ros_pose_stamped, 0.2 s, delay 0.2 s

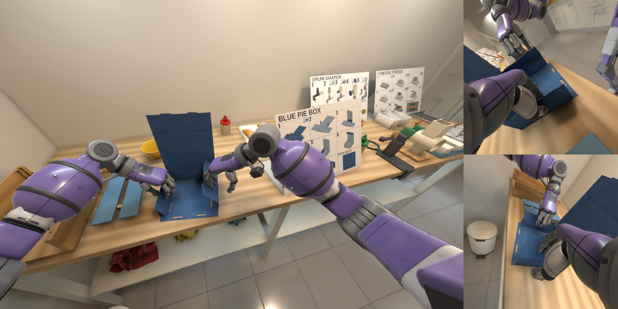R 457 -60 97, -5 8 -100, 50 87 4, 41, tips 15 19 124, 21 74 125, 4 75 125, -13 76 122. L 517 139 40, -1 -9 -100, 15 98 -9, 7, tips 15 -35 124, 20 -57 125, 4 -58 124, -12 -57 120. Base. Camera 149 -20 507, 73 -18 -66, -24 -97 0
right_pose: {position: {x: 0.4566, y: -0.0600, z: 0.0968}, orientation: {x: -0.257, y: -0.965, z: -0.029, w: 0.036}}
right_gripper: {position: 0.0407}
right_thumb: {thumb_x: 0.0148, thumb_y: 0.0188, thumb_z: 0.1243}
right_index: {index_x: 0.0207, index_y: 0.0739, index_z: 0.1253}
right_middle: {middle_x: 0.0037, middle_y: 0.0753, middle_z: 0.1251}
right_ring: {ring_x: -0.0127, ring_y: 0.0761, ring_z: 0.1219}
left_pose: {position: {x: 0.5168, y: 0.1387, z: 0.0403}, orientation: {x: -0.077, y: -0.996, z: 0.045, w: 0.000}}
left_gripper: {position: 0.0070}
left_thumb: {thumb_x: 0.0155, thumb_y: -0.0355, thumb_z: 0.1236}
left_index: {index_x: 0.0202, index_y: -0.0573, index_z: 0.1250}
left_middle: {middle_x: 0.0036, middle_y: -0.0577, middle_z: 0.1242}
left_ring: {ring_x: -0.0120, ring_y: -0.0569, ring_z: 0.1204}
base: {forward: 0.0000, left: 0.0000, turn_left: 0.000}

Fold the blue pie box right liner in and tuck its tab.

right_pose: {position: {x: 0.4570, y: -0.0379, z: 0.0837}, orientation: {x: -0.117, y: -0.991, z: -0.060, w: 0.004}}
right_gripper: {position: 0.0414}
right_thumb: {thumb_x: 0.0148, thumb_y: 0.0188, thumb_z: 0.1242}
right_index: {index_x: 0.0217, index_y: 0.0761, index_z: 0.1254}
right_middle: {middle_x: 0.0036, middle_y: 0.0752, middle_z: 0.1251}
right_ring: {ring_x: -0.0127, ring_y: 0.0763, ring_z: 0.1219}
left_pose: {position: {x: 0.5166, y: 0.1392, z: 0.0385}, orientation: {x: -0.077, y: -0.996, z: 0.044, w: 0.001}}
left_gripper: {position: 0.0002}
left_thumb: {thumb_x: 0.0186, thumb_y: -0.0625, thumb_z: 0.1115}
left_index: {index_x: 0.0198, index_y: -0.0386, index_z: 0.1169}
left_middle: {middle_x: 0.0046, middle_y: -0.0503, middle_z: 0.1208}
left_ring: {ring_x: -0.0117, ring_y: -0.0542, ring_z: 0.1195}
base: {forward: 0.0000, left: 0.0001, turn_left: 0.000}
